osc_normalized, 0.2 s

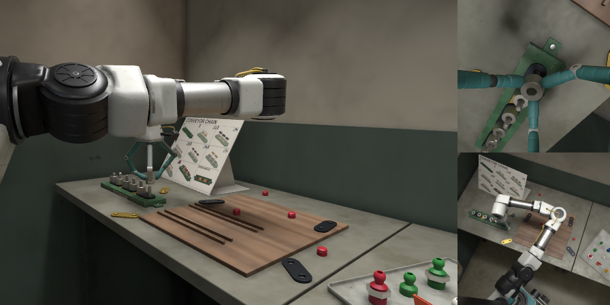R 442 -379 50, 12 -3 -99, -35 93 -7, 25, tips 0 -19 167, 15 9 167, -17 10 167. Base. Camera -530 -242 285, 92 -37 -13, -37 -93 2

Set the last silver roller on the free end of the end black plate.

[0.000, 0.000, 0.000, 0.000, 0.000, 0.000, 0.89, 0.000, 0.000, 0.000, 0.000, 0.000, 0.000, 0.000, 0.000, 0.000, 0.000, 0.000, 0.000]
